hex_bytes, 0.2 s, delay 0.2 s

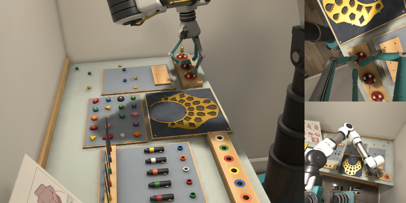R 140 607 1190, 12 98 -13, -65 18 74, 9, tips 0 1 199, 13 8 146, -14 8 146. Base. Camera 658, -2 53 85, 100 4 0

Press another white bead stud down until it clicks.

8017FE7F1800800800F358007F4803800800800800800800800800800
